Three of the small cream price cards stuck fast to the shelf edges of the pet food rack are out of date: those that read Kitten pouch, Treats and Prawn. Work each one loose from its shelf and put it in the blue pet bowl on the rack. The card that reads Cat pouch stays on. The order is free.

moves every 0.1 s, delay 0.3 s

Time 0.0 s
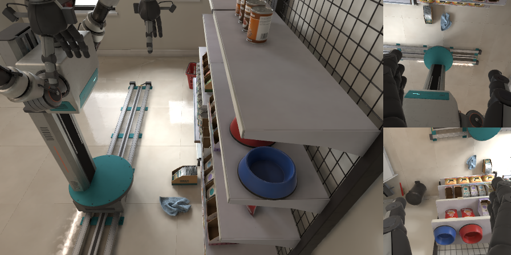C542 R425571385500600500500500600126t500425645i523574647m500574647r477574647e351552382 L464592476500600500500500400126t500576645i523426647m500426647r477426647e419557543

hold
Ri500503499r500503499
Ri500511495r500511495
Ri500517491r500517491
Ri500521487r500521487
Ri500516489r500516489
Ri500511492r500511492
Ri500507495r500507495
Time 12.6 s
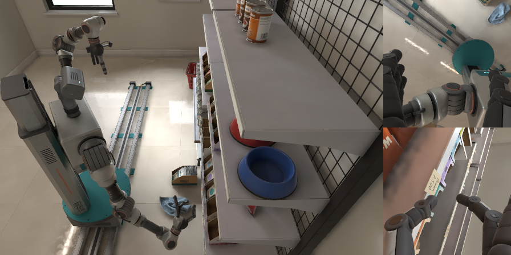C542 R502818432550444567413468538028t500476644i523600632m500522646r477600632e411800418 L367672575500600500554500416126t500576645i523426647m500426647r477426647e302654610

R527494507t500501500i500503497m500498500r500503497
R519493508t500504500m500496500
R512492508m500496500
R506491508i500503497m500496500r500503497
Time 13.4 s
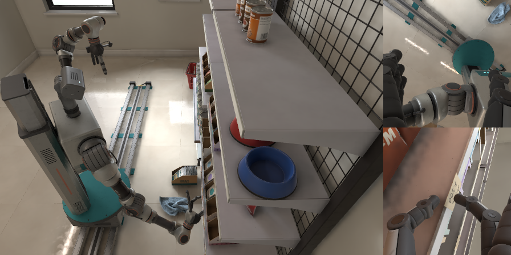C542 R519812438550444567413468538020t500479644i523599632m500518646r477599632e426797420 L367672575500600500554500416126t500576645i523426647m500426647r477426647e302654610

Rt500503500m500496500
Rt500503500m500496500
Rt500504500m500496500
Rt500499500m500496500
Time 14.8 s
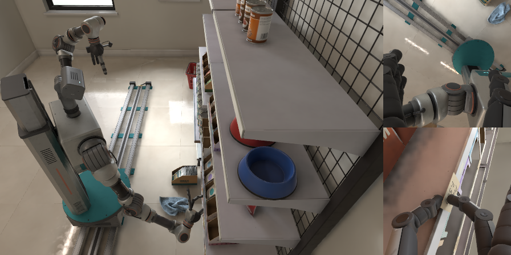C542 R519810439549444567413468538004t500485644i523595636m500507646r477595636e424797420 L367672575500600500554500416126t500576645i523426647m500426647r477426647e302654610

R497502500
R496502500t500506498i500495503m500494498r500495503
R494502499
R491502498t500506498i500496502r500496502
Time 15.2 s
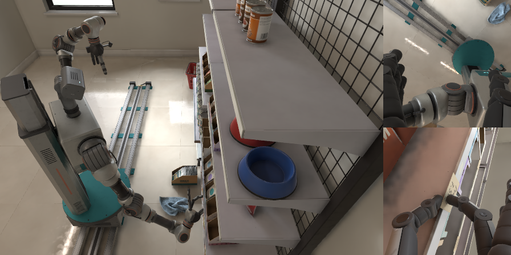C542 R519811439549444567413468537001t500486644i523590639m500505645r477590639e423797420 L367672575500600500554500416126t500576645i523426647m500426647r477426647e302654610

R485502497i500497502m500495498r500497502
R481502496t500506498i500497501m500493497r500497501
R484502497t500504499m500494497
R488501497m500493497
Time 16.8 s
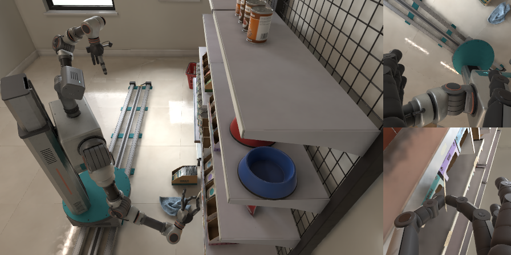C542 R509800433554451568416467543000t500489644i523578645m500503645r477578645e403801418 L367672575500600500554500416126t500576645i523426647m500426647r477426647e302654610

R500449481493504505500t500510495m500483490
R500449481493504505500t500512494m500481489
R499449481493504505500
R499449481493505505500t500510496m500483491
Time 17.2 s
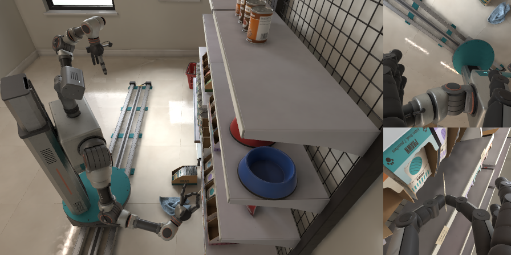C542 R509778424563464569422465552000t500489644i523578645m500503645r477578645e394800410 L367672575500600500554500416126t500576645i523426647m500426647r477426647e302654610

R500450481493505505500t500511495m500481489e501481455
R500450481493504505500t500509496m500484491
R500450482493504505500t500505498i500499500m500491495r500499500
R500449482493504505500t500503499m500493497
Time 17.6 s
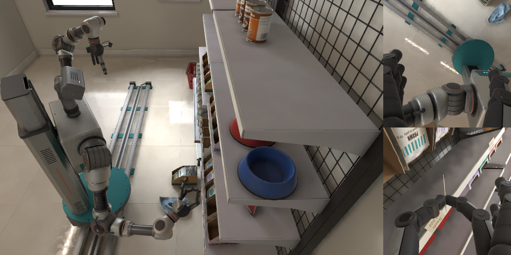C542 R510756416570478568429466561000t500490644i523578645m500503645r477578645e391795391 L367672575500600500554500416126t500576645i523426647m500426647r477426647e302654610

R500449482493505505500t500504499m500492496
R500449482493505505500i500501500m500492496r500501500
R499449482493504505500e510451458
R500449482493504505500t500505498e512451465
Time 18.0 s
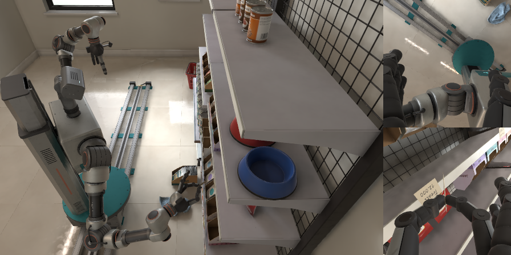C542 R510734408575492565436468570000t500489644i523577646m500503645r477577646e394780367 L367672575500600500554500416126t500576645i523426647m500426647r477426647e302654610

R501449482493505505500
R500449482493505505500
R500450483493504505500t500506498m500490496e525465485
R501450483493504505500t500505498m500491496e536473493
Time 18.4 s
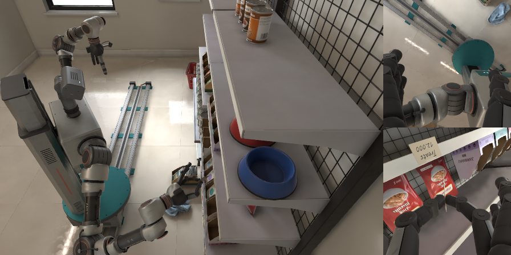C542 R510715401579503561442471576000t500489644i523578645m500503645r477578645e398758348 L367672575500600500554500416126t500576645i523426647m500426647r477426647e302654610

R501449481493505505500t500506498m500490495e540471496
R500449481493505505500t500507497m500488494
R500449482492505505500t500509496m500486492e539461499
R501450483492505505500t500510496m500484491e543459504
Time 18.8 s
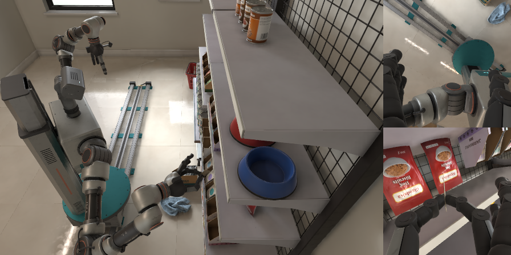C542 R510690392582518554450476583000t500489644i523578645m500503646r477578645e410741341 L367672575500600500554500416126t500576645i523426647m500426647r477426647e302654610

R501450482492505505500t500511495m500482490
R501449482492506505500t500513494m500480488
R502450482492506505500
R505453483493505505500
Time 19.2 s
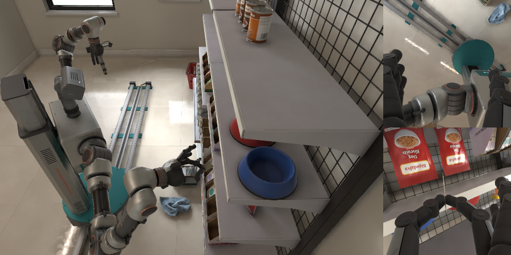C542 R511668384584530546457483589000t500489644i523578645m500502645r477578645e427724341 L367672575500600500554500416126t500576645i523426647m500426647r477426647e302654610

R512460485494505505500
R521469487494504504500
R531477489494504503500e513465516
R539483490495504502500
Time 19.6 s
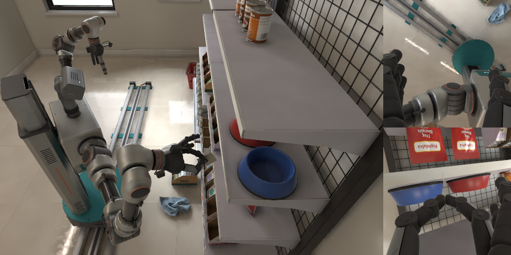C542 R511646376584541537464490593000t500490644i523578645m500502645r477578645e445703348 L367672575500600500554500416126t500576645i523426647m500426647r477426647e302654610

R541486490496503502500
R542488491496503502500
R541488491496503501500
R537489491496503501500
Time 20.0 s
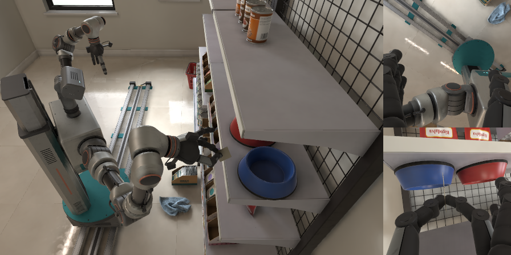C542 R524635371583548530469494595000t500490644i523578645m500502645r477578645e452687356 L367672575500600500554500416126t500576645i523426647m500426647r477426647e302654610

R528492493
R519495495497502500500
R510498495
hold
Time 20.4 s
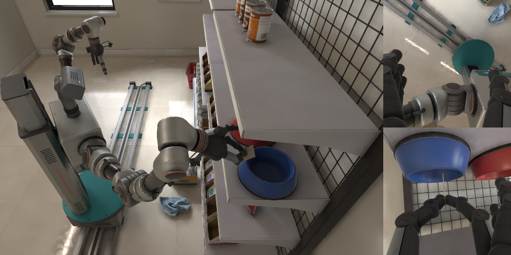C542 R539630368581552526471497596000t500490644i523578645m500502645r477578645e456672366 L367672575500600500554500416126t500576645i523426647m500426647r477426647e302654610

Rt500508497m500486493
Rt500504499i500499500m500492496r500499500
hold
Rt500505498
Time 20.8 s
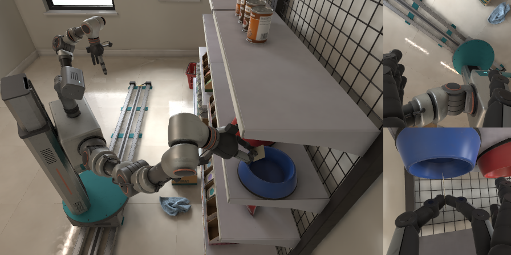C542 R546628367581553523473500596000t500490644i523578645m500502645r477578645e456666370 L367672575500600500554500416126t500576645i523426647m500426647r477426647e302654610

R502501501i500501500r500501500
R506504502
R511507504
R516510505
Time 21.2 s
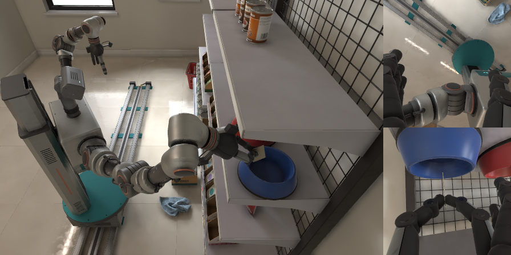C542 R546628366582553523473500596000t500489645i523577646m500503645r477577646e456667369 L367672575500600500554500416126t500576645i523426647m500426647r477426647e302654610

R520513507
R520514507
R518514506e509508505
R516513504
